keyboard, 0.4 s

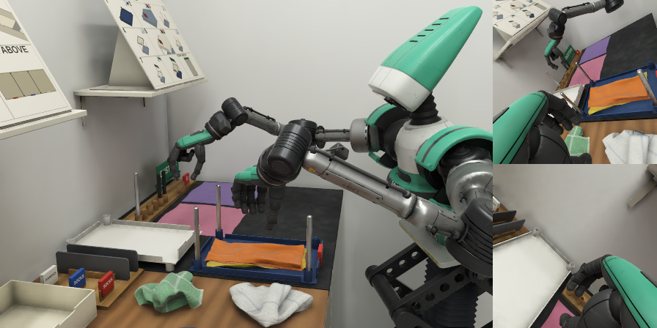R -172 367 1320, -19 98 0, -98 -19 -1, 31, tips 15 24 125, 24 70 126, 6 70 126, -10 41 66, -21 39 59. L 31 328 882, -7 97 25, 32 26 -91, 41, tips 15 -19 124, 21 -75 125, 4 -75 125, -13 -75 122, -28 -77 110. Base. Camera 556, 0 25 97, 100 0 0

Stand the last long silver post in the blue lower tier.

R> a43 f9 w73 e8 j1
